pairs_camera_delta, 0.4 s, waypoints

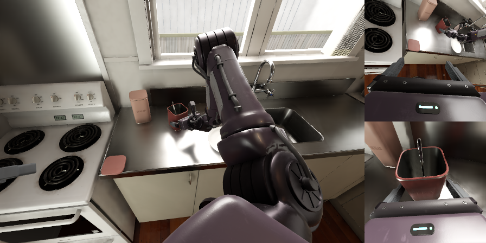R -7 -11 839, -48 -10 87, 83 -37 42, 110. L -363 113 319, 35 7 93, 90 -29 -32, 110. Camera 601, 0 -75 -66

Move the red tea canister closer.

R: position x=-15 y=-1 z=+22 rotation rx=+0.1 ry=-0.7 rz=-0.3 | L: position x=-1 y=+1 z=-1 rotation rx=+0.0 ry=+0.1 rz=+0.0
